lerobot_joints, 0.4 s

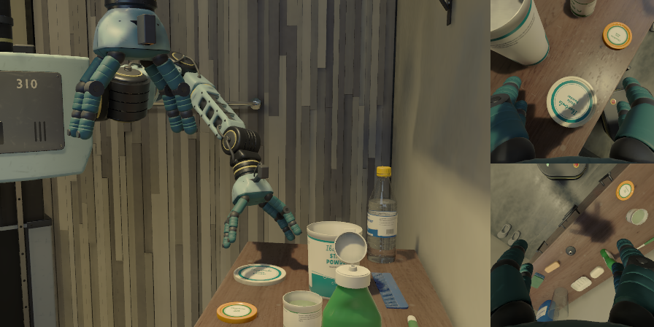R joints 117 -14 -99 39 -61 101 144, 497 87 340, 0 0 -100, 0 100 0, 112, tips 19 -66 131, 19 66 131, -19 66 131, -19 -66 131. L joints 70 137 -106 137 -87 28 -114, 274 442 88, 53 -12 -84, -23 -97 0, 112, tips 19 72 128, 19 -72 127, -19 -72 127, -19 72 127. Torso joints 691. Camera 1068 -141 372, -82 56 -13, 56 83 0
{"right_j1.pos": 117.1, "right_j2.pos": -14.5, "right_j3.pos": -99.2, "right_j4.pos": 39.0, "right_j5.pos": -61.1, "right_j6.pos": 100.6, "right_j7.pos": 144.0, "right_grip.pos": 100, "right_thumb_x.pos": 18.6, "right_thumb_y.pos": -65.8, "right_thumb_z.pos": 131.2, "right_index_x.pos": 18.6, "right_index_y.pos": 65.7, "right_index_z.pos": 131.2, "right_middle_x.pos": -18.6, "right_middle_y.pos": 65.7, "right_middle_z.pos": 131.2, "right_ring_x.pos": -18.6, "right_ring_y.pos": -65.7, "right_ring_z.pos": 131.2, "left_j1.pos": 69.9, "left_j2.pos": 137.1, "left_j3.pos": -105.6, "left_j4.pos": 136.6, "left_j5.pos": -87.1, "left_j6.pos": 27.6, "left_j7.pos": -113.5, "left_grip.pos": 100, "left_thumb_x.pos": 18.6, "left_thumb_y.pos": 71.6, "left_thumb_z.pos": 127.6, "left_index_x.pos": 18.6, "left_index_y.pos": -72.4, "left_index_z.pos": 127.5, "left_middle_x.pos": -18.6, "left_middle_y.pos": -72.4, "left_middle_z.pos": 127.5, "left_ring_x.pos": -18.6, "left_ring_y.pos": 72.3, "left_ring_z.pos": 127.5, "t1.pos": 690.6}

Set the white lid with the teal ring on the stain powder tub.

{"right_j1.pos": 117.1, "right_j2.pos": -14.5, "right_j3.pos": -99.1, "right_j4.pos": 38.9, "right_j5.pos": -61.1, "right_j6.pos": 100.6, "right_j7.pos": 144.0, "right_grip.pos": 100, "right_thumb_x.pos": 18.6, "right_thumb_y.pos": -65.8, "right_thumb_z.pos": 131.2, "right_index_x.pos": 18.6, "right_index_y.pos": 65.7, "right_index_z.pos": 131.2, "right_middle_x.pos": -18.6, "right_middle_y.pos": 65.7, "right_middle_z.pos": 131.2, "right_ring_x.pos": -18.6, "right_ring_y.pos": -65.7, "right_ring_z.pos": 131.2, "left_j1.pos": 70.6, "left_j2.pos": 132.2, "left_j3.pos": -112.3, "left_j4.pos": 133.2, "left_j5.pos": -94.0, "left_j6.pos": 22.4, "left_j7.pos": -110.0, "left_grip.pos": 100, "left_thumb_x.pos": 18.6, "left_thumb_y.pos": 71.0, "left_thumb_z.pos": 128.5, "left_index_x.pos": 18.6, "left_index_y.pos": -71.1, "left_index_z.pos": 128.5, "left_middle_x.pos": -18.6, "left_middle_y.pos": -71.1, "left_middle_z.pos": 128.5, "left_ring_x.pos": -18.6, "left_ring_y.pos": 70.5, "left_ring_z.pos": 128.6, "t1.pos": 690.3}
